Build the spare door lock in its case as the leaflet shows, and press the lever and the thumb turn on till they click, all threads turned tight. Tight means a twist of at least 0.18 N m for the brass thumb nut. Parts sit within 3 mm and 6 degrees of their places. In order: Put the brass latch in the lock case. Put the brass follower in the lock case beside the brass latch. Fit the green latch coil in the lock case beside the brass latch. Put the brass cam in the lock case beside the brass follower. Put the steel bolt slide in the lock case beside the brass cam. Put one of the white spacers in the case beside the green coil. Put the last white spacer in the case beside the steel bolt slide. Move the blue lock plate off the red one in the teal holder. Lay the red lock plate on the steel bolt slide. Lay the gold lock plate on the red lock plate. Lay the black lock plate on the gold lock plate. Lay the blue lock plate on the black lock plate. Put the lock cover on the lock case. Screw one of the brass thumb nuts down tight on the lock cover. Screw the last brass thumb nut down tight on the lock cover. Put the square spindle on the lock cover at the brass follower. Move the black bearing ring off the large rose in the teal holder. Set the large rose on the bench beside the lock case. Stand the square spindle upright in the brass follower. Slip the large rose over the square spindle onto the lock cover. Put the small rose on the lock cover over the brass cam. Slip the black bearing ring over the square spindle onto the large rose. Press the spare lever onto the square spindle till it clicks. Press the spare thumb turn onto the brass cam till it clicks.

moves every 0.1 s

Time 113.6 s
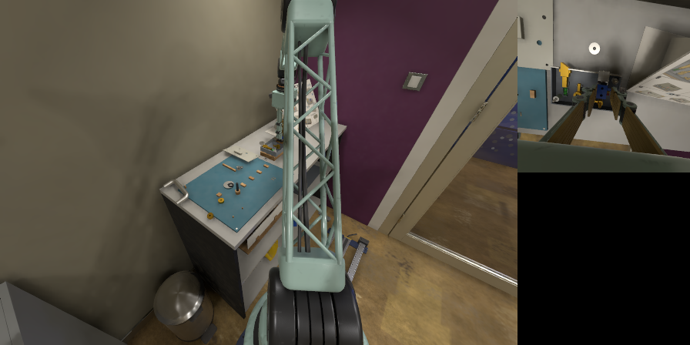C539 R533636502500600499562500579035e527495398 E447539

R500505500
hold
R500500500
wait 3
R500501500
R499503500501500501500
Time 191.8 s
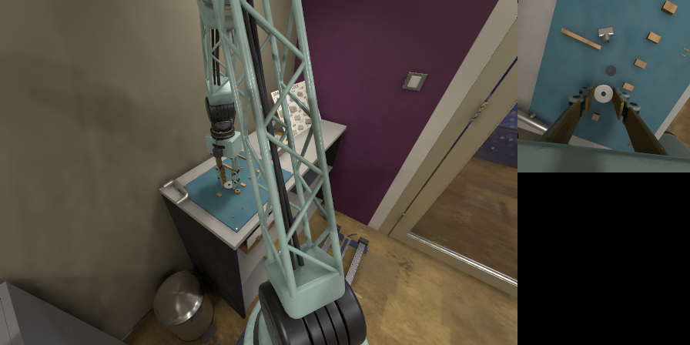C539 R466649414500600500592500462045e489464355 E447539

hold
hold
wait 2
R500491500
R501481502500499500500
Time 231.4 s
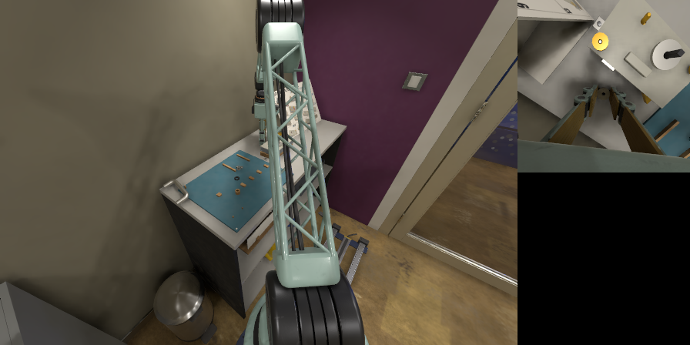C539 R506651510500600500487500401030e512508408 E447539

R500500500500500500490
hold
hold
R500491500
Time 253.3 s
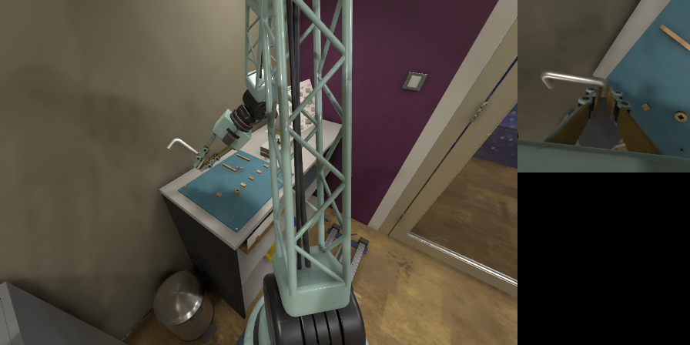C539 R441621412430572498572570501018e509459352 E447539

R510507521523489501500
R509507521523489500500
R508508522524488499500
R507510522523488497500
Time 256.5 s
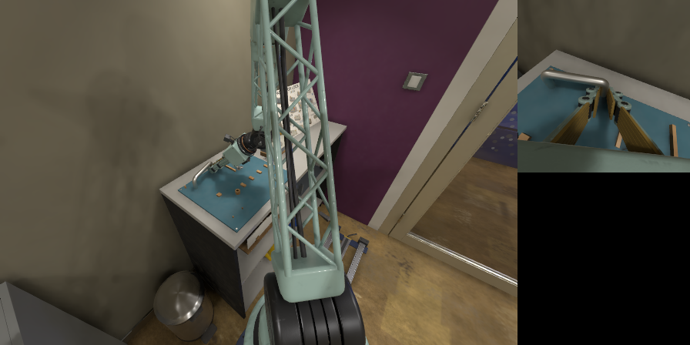C539 R445648440432568527536499593018e507478380 E447539

hold
hold
hold
R500500500500500500510
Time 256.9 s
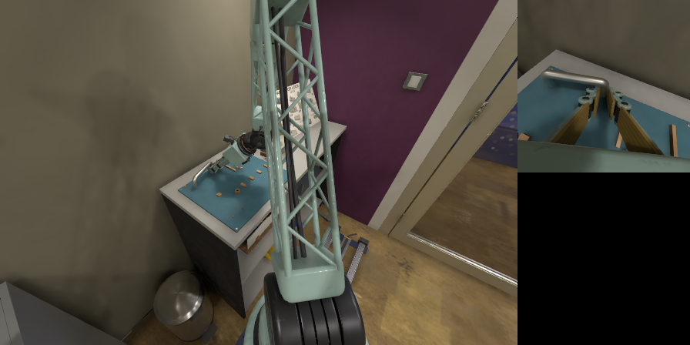C539 R445648439432568527536499593018e507478380 E447539

R500500499501500500507
hold
hold
hold
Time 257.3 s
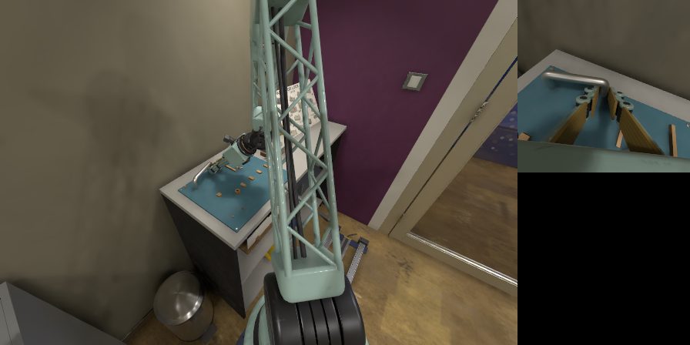C539 R445648439432567528536498593025e507478380 E447539

hold
hold
hold
R502499500
R507494498
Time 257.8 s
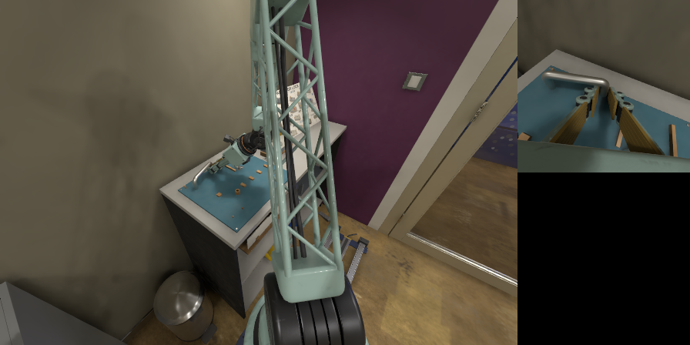C539 R445648439432568528536498593025e507478380 E447539

R514487495499501500500
R519480492496502501500
R520479492491504503500
R515484494486506504500
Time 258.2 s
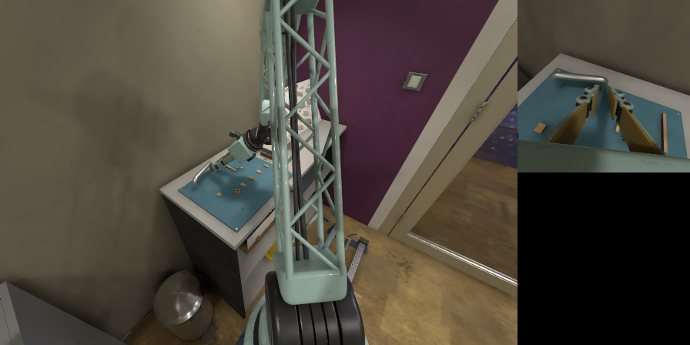C539 R452640436431568527540504592025e513472373 E447539

R508489497482508504500
R504492499481509503500
R503491500481508501500
R501491501482508500500
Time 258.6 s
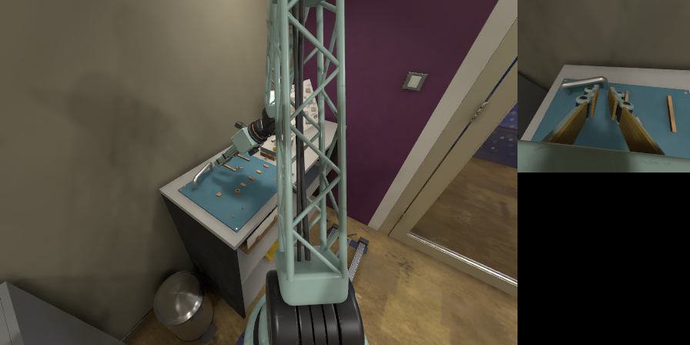C539 R455636435431570517550530581025e515470370 E447539

R499491502483508499500
R498491502484508498500
R497492502484508496500
R497493503484509495500
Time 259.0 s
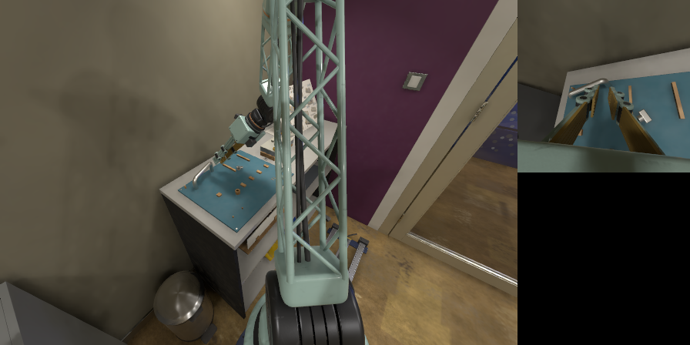C539 R455632436435576507561547564025e514468367 E447539

R496493504485509494500
R495494504486510493500
R494494504487510492500
R494495504488510491500
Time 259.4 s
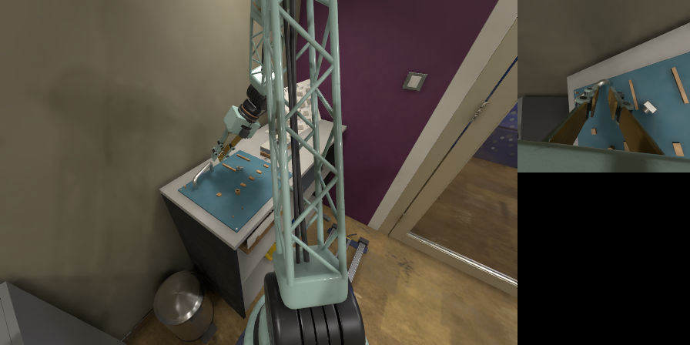C539 R453629438443582498574552543025e509468366 E447539

R494495504489511490500
R494495504490512489500
R494495504491513488500
R493496504492513487500
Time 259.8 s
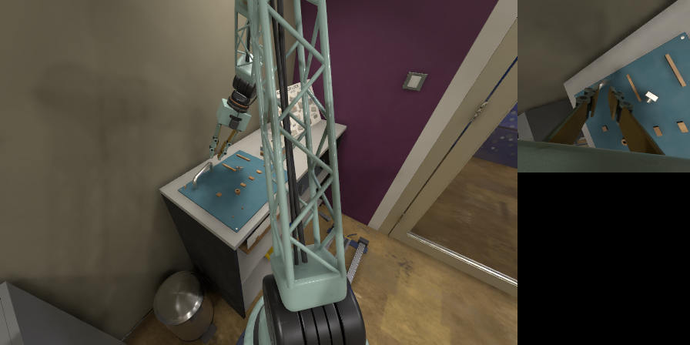C539 R450627439457590493587544521025e503467364 E447539

R493496504494514487500
R493497505495515487500
R493496505497515487500
R492497505498515487500
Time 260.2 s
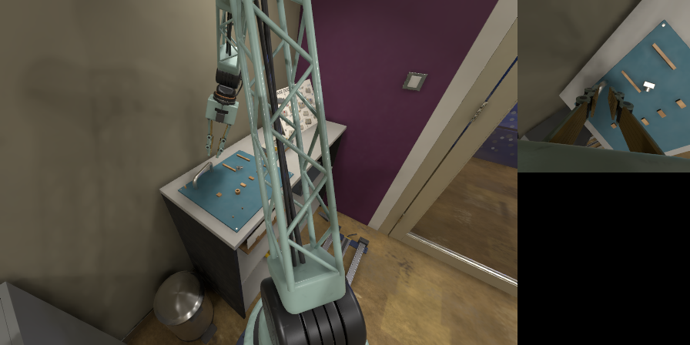C539 R448626441471595492596529500025e495467362 E447539

R492497505499516487500
R492499505501517487500
R492499505502516487500
R493501504503515489500
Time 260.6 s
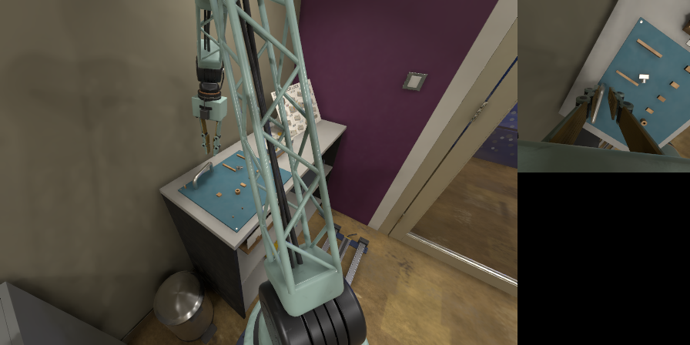C539 R444624444491600497596508474025e486468360 E447539

R495504504503512491500
R497507502502507494500
R499509500501503497500
R501508500
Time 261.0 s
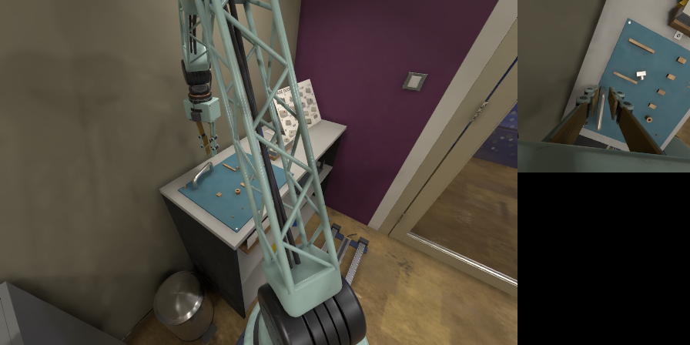C539 R443627445500600500593500462025e481470360 E447539

R500504500
R500502500
hold
hold
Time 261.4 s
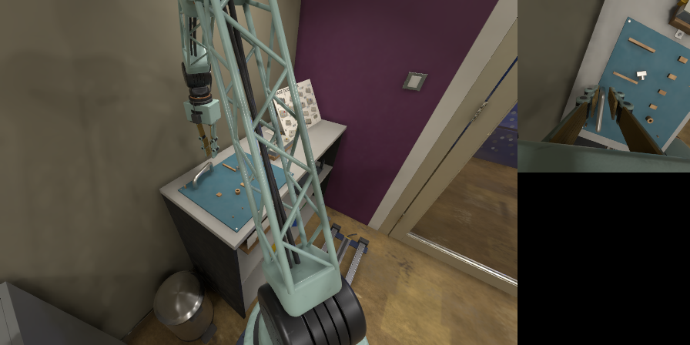C539 R443628445500600500593500462025e481470361 E447539

hold
hold
R497502494500500500504
R494505487500499500500
R493508485
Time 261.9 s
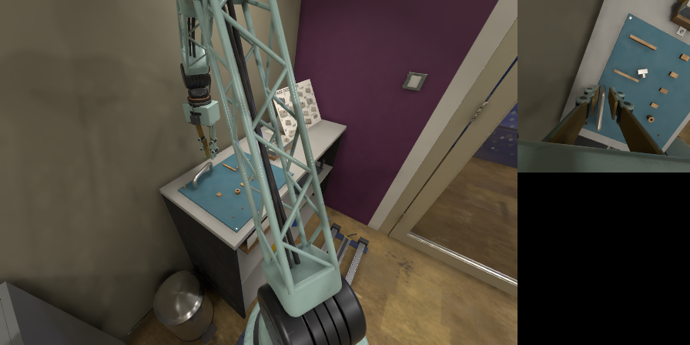C539 R441629442500600500593500463029e480469360 E447539

R495510486500499500500
R496515491
R499519496
R500521500
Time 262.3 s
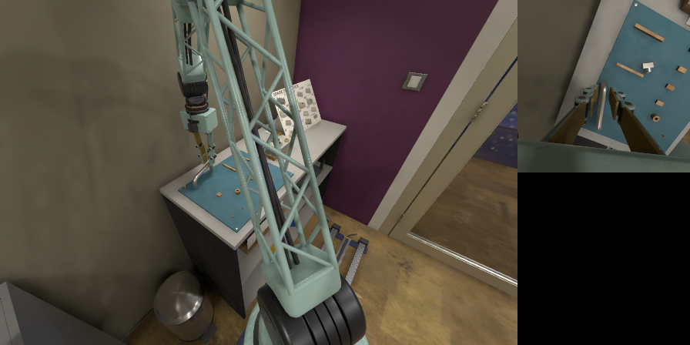C539 R440636438500600501593500464029e478470360 E447539

R500518500
R500513500
R500508500
R501504500
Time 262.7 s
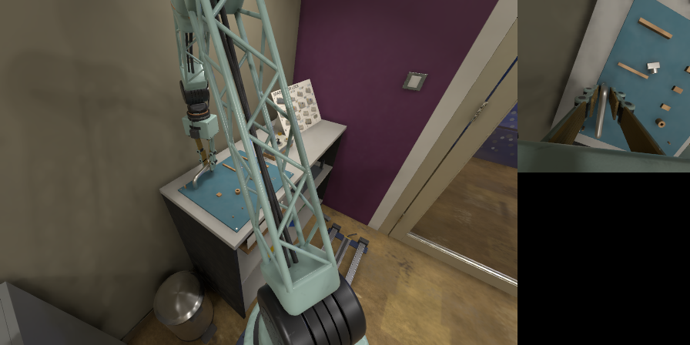C539 R440642438500600500593500464029e476473364 E447539

R500503500
hold
hold
hold
R500500500500500500479
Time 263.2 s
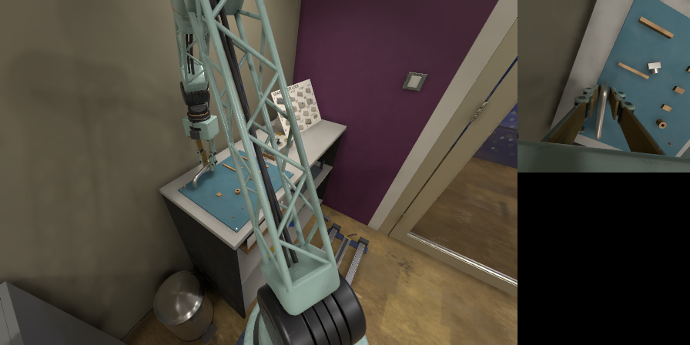C539 R440643438500600500593500464029e476473364 E447539

hold
hold
hold
hold
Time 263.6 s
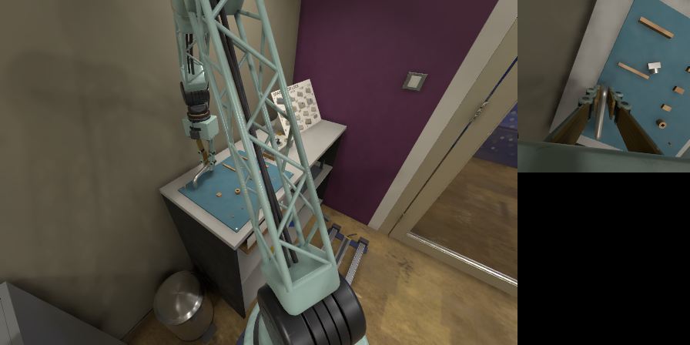C539 R440643438500600500593500464018e476473364 E447539

hold
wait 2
R500491500500499500500
R502481501500497500500
R510470505500493500500
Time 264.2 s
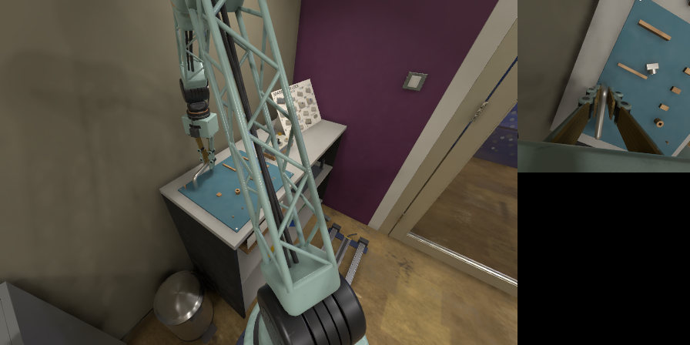C539 R440640438500600500594500465018e477472362 E447539

R520465511500488500500
R534464519499483500500
R544468525499481500500
R551476528499479500500
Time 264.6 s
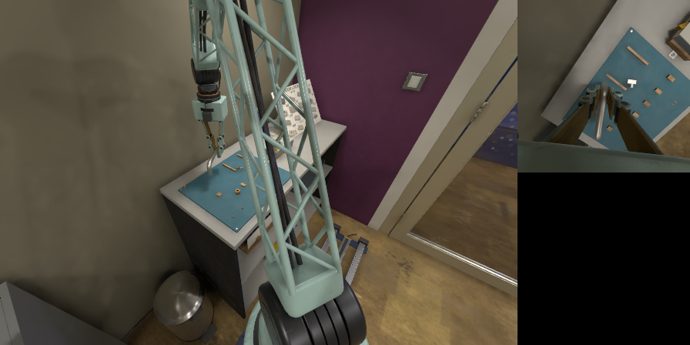C539 R454624446499600500599501489018e488467359 E447539

R553480529500478499500
R555484531501478498500
R555487531501478498500
R555491531501477498500
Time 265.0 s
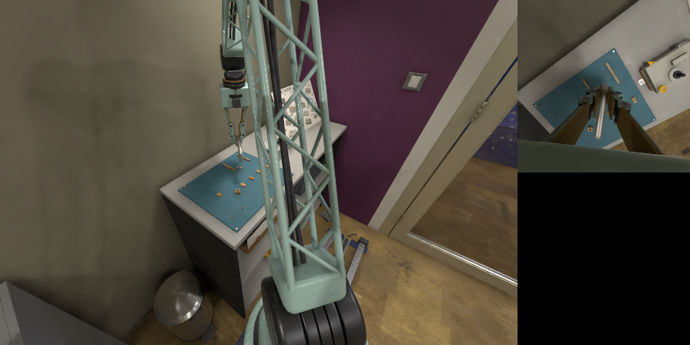C539 R477616458498600500597502523018e500467363 E447539

R556493531501477498500
R556495531501478498500
R556497531501478498500
R556500531501478498500
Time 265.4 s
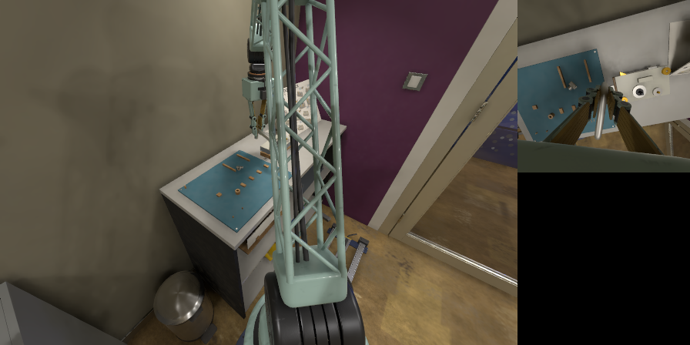C539 R502614471499600499584502555018e511470370 E447539

R555503531501480499500
R550508528501482499500
R541511523501485498500
R526513515502490498500
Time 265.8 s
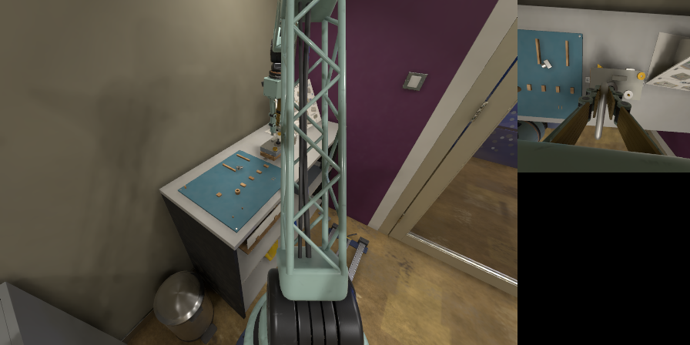C539 R523616483498600499565502576018e522477379 E447539

R513512508502495498500
R504509503
R500505501
R499502500500500499500
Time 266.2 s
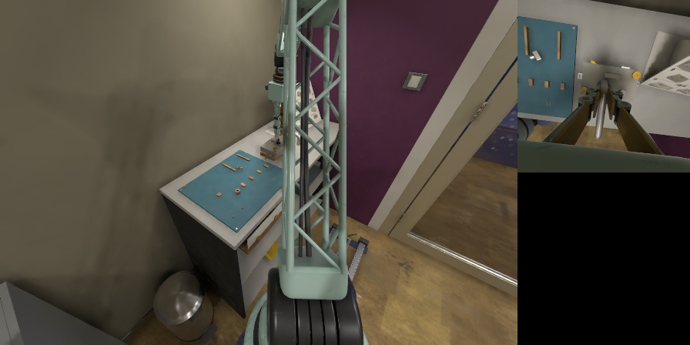C539 R527620485499600501562500579018e523479381 E447539

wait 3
R500500500
hold
hold
R504500497
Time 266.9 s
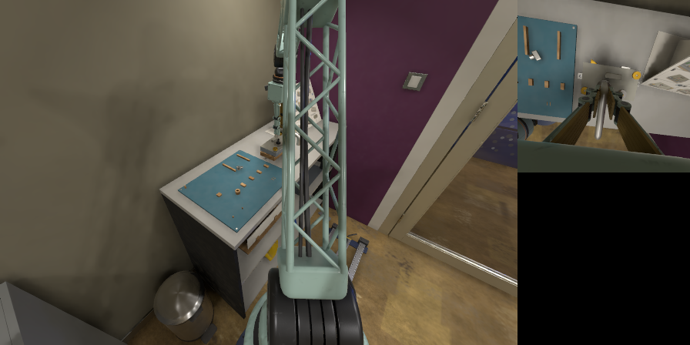C539 R527620485500600500562500579018e523479381 E447539

R507501494
R507501494
R505501496
R503501498
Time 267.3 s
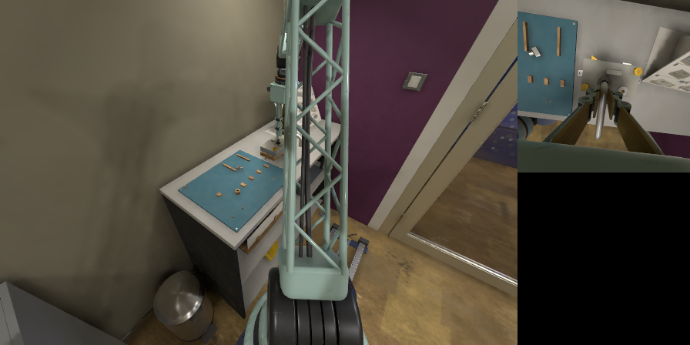C539 R529621483499600501562500579018e524478380 E447539

R502502499499500499500
hold
hold
hold
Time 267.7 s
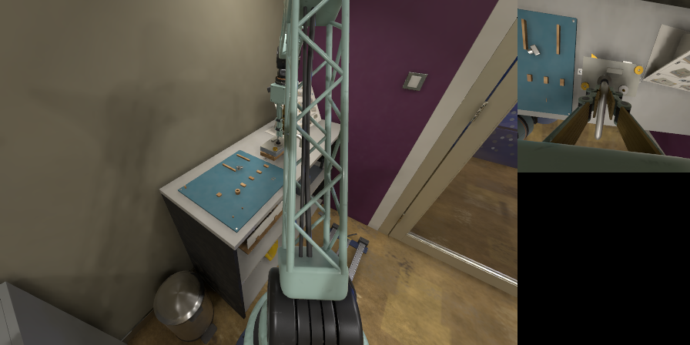C539 R530621482500600500562500579018e524478380 E447539

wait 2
R499501500
R499503500
R500504500
R501505500
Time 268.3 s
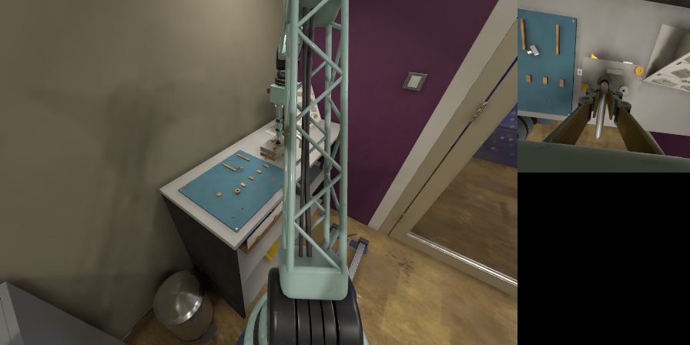C539 R529623482500600500562500579018e524479381 E447539

R500505500
R500506500
R500505500
R500505500
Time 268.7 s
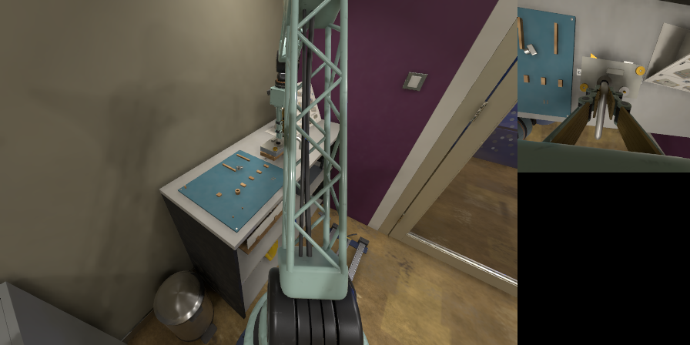C539 R530625483500600500562500579018e524479382 E447539

R500505499
R500506500
R500504500
R500502500
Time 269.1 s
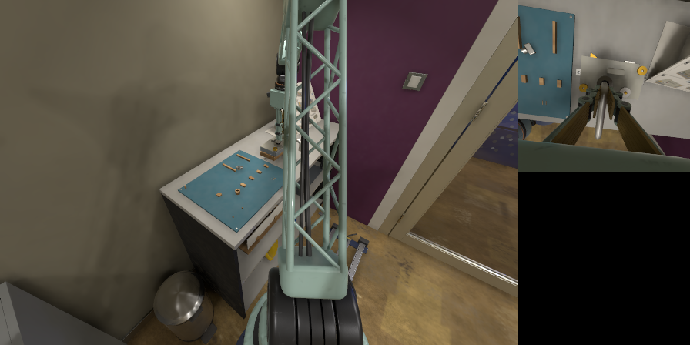C539 R530627482500600500562500579018e524480383 E447539

hold
hold
R500502501
R500505501
R500507501
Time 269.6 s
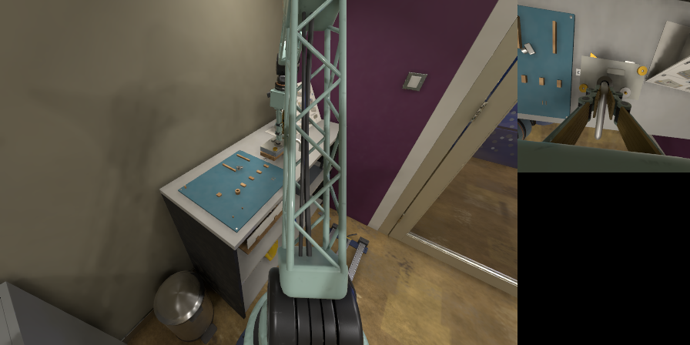C539 R530628483500600500562500579018e525480383 E447539

R500509500
R500511500
R500512501
R500513501
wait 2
R499509501
R499506501
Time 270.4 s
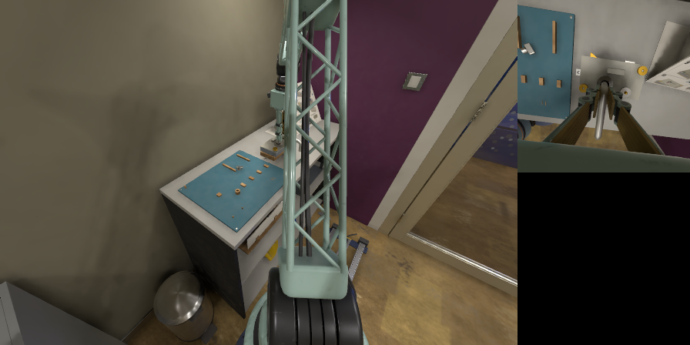C539 R530628482500600500562500579017e525480383 E447539

R500502501
R500499501
R500498501
hold
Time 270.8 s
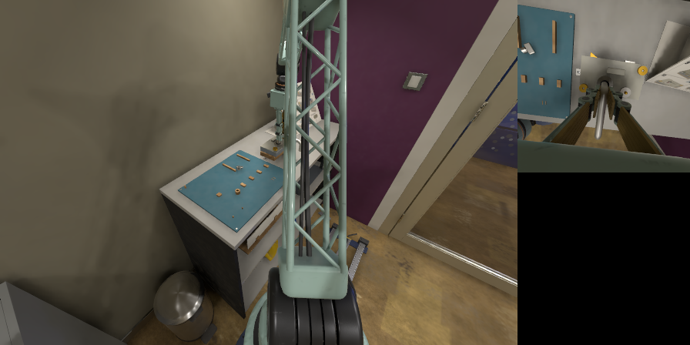C539 R530628482500600500562500579018e525480383 E447539

hold
R500499501500500500537
R500500500
hold
hold
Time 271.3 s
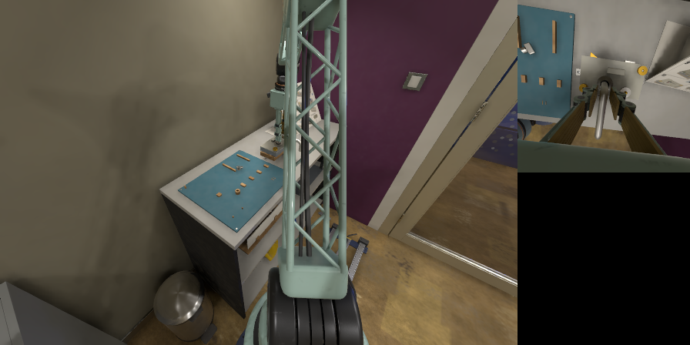C539 R530628482500600500562500579039e525480383 E447539

hold
R500499500
R500492500
R499483499500502500500
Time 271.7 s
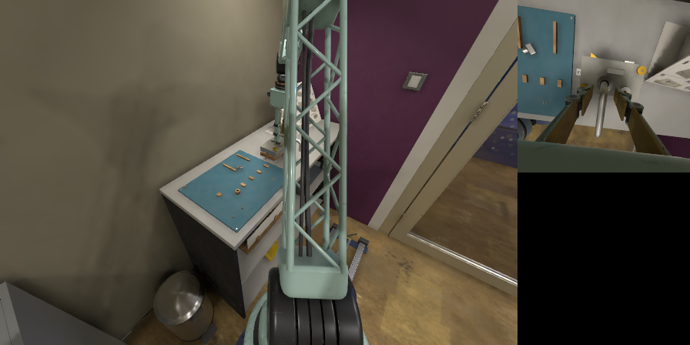C539 R530625482500600500562500579055e525480382 E447539

R493472496500507500500
R486466491500512500500
R474466483500515500500
R464472476500518500500
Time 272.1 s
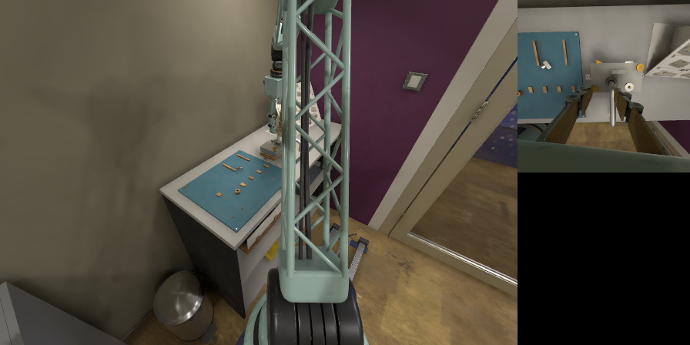C539 R521612477500600501576500565055e521473374 E447539

R454482471499520500500
R450491468499521500500
R448501468499522501500
R449508467499523501500
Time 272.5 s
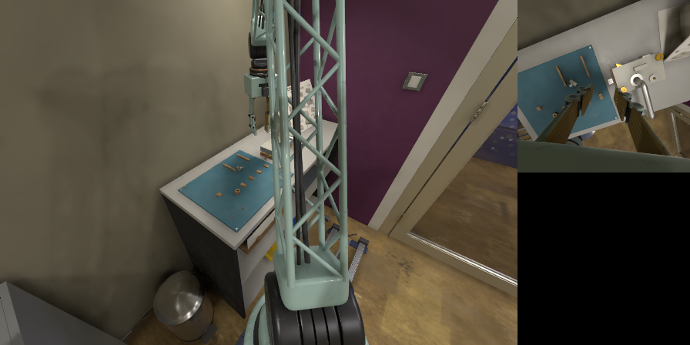C539 R500609464501600502593499537055e511465362 E447539

R451517469498522501500
R453526471498522502500
R459535474499521502500
R467542478499520502500
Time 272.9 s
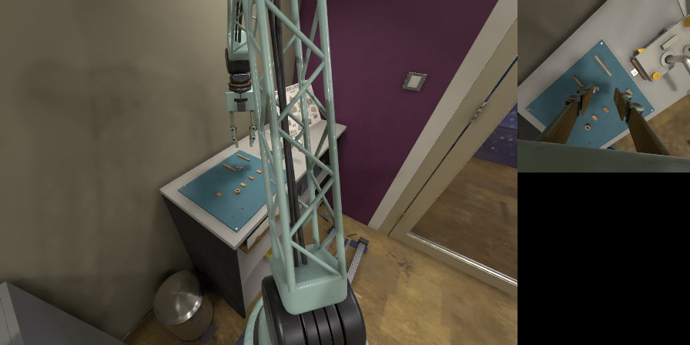C539 R480621451501600501600499505055e501464359 E447539

R479544486499517502500
R489541493499513502500
R496530498500507502500
R499519500500503501500
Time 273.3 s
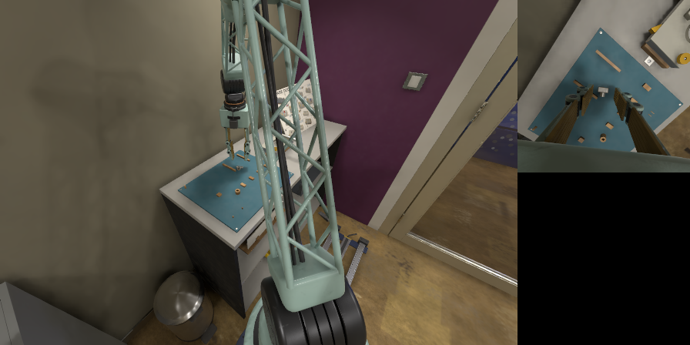C539 R476636448501600500599499488055e496469366 E447539

R500509500
R500505500
hold
hold
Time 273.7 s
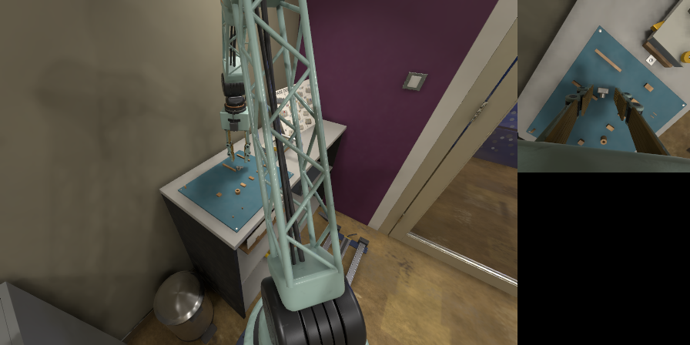C539 R476638448500600500599500487055e496470367 E447539

hold
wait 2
R500508501500499500489
R499516502
R499520501
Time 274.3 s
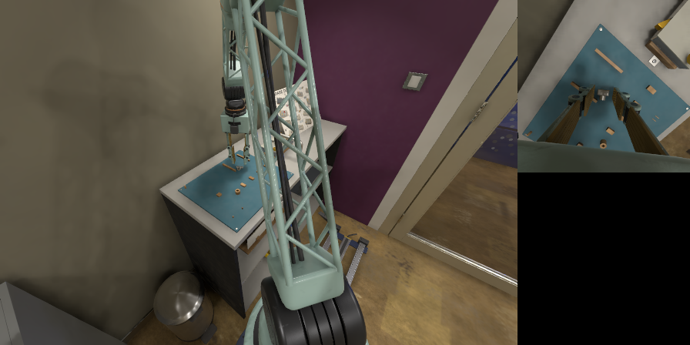C539 R476642449500600500599500488047e496472370 E447539

R500519500
R500514500
R500510500
R500504500
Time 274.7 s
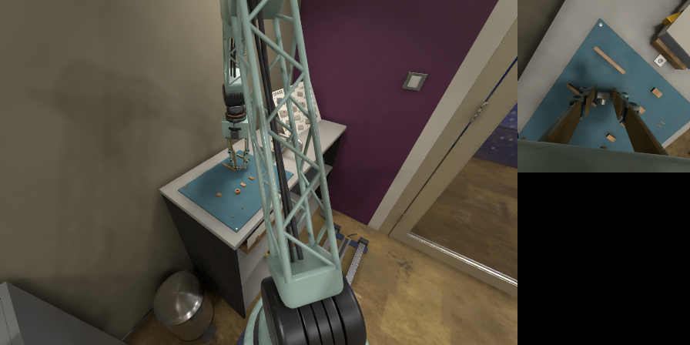C539 R475648449500600500599500488044e495475373 E447539

R500502500
hold
hold
R500500500500500500485
hold
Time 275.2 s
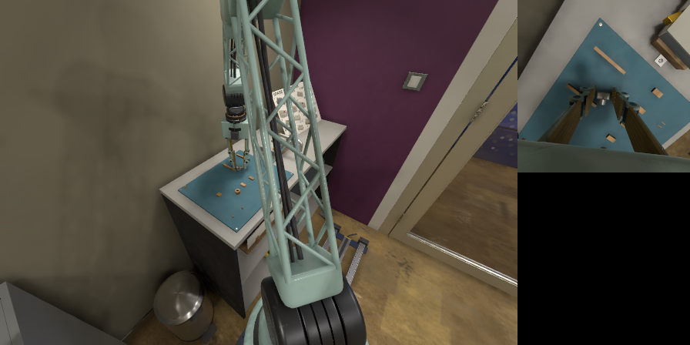C539 R475649449500600500599500488043e495475374 E447539

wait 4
R500500500500500500494
hold
hold
R500493500
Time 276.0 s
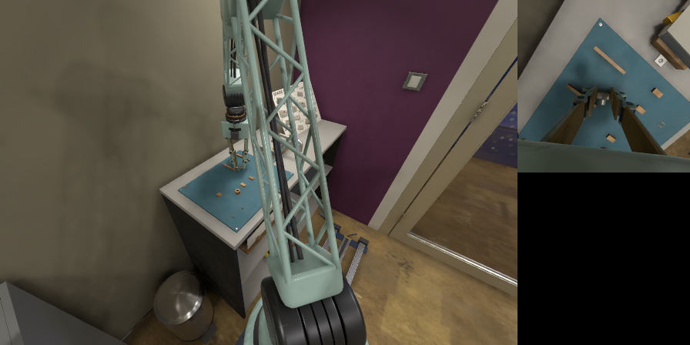C539 R476649449500600500599500488033e495475374 E447539

R498485499500503500500
R492481493500510500500
R483484487500516500500
R473489479500523500500
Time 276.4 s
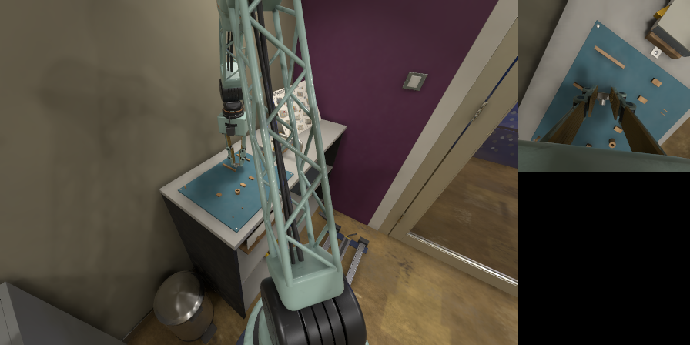C539 R472642446500600501597500474033e494471368 E447539

R467494475499527500500
R470502478499524500500
R478507483499518501500
R489511492499510502500
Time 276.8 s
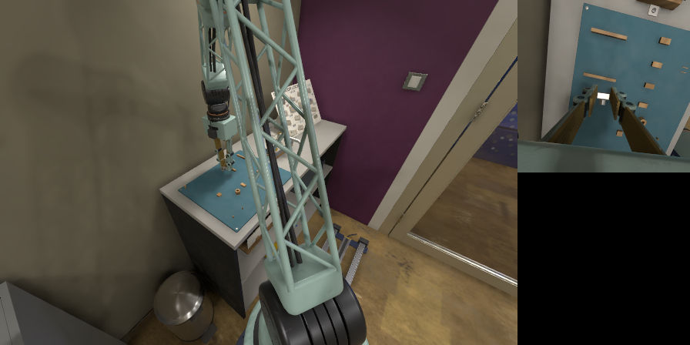C539 R459642437501600501582500443033e486469363 E447539

R497511498499504502500
R501509500
R501505500
R500502500500500500500
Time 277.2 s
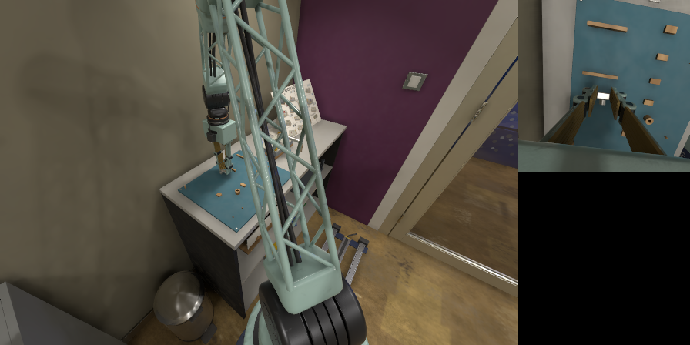C539 R459646436499600500580500440033e486471365 E447539

hold
hold
hold
R500502500
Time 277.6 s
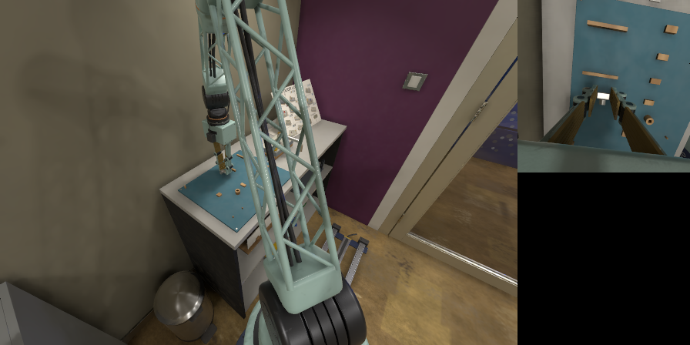C539 R459646436500600500580500440033e486471365 E447539

R500504500
R500505500
R500505500
R500506500
